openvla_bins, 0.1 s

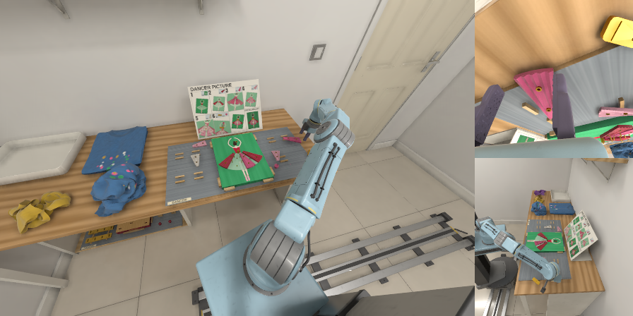R 391 -114 950, -18 71 68, 1 69 -72, 59. Base. Camera 665, 0 -68 -73

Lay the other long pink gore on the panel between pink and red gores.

126 130 130 129 127 127 209 128 128 128
